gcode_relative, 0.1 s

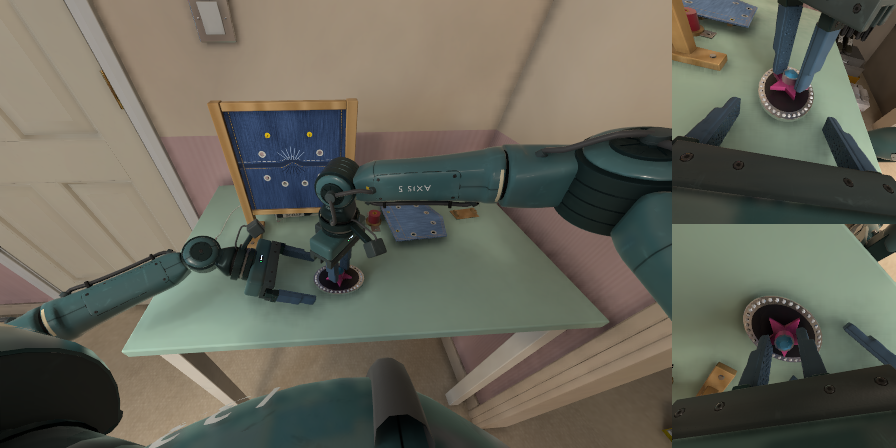R 411 68 39, -1 -1 -100, -90 43 0, 30. L 395 130 20, 23 -89 -40, -97 -26 0, 98. Base. Camera 112 16 433, 74 15 -66, 19 -98 0

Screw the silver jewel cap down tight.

T1 G91 G1 X0.0 Y0.0 Z0.0 A0.2 B0.1 C10.9 S29.9
